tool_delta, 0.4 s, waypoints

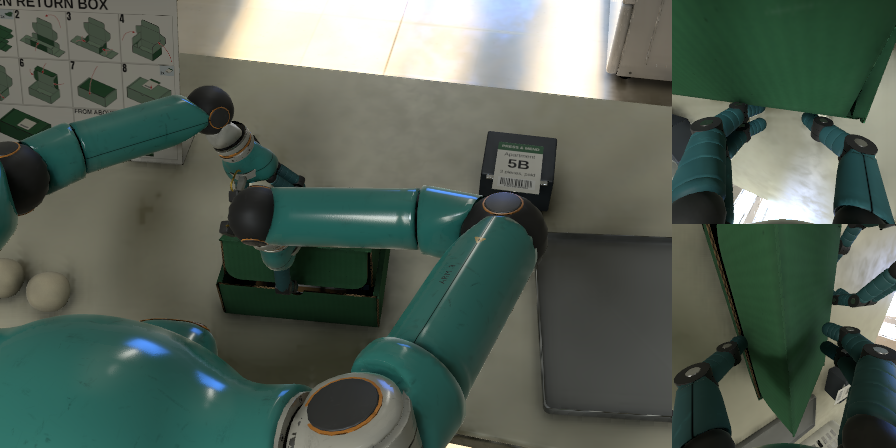R -115 941 779, 10 88 47, 16 -48 86, 82, tips 0 -50 146, 12 49 146, -12 49 146. L -150 999 928, 36 93 1, -91 34 24, 39, tips 0 29 145, 12 -28 147, -12 -27 147. Base. Camera 1061, -4 75 66, 100 6 0

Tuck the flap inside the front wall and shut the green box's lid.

R501505509516500501498t500502499i500500500m500500500 L500499501500499500501t500499500i500500500m500500500 B500500500
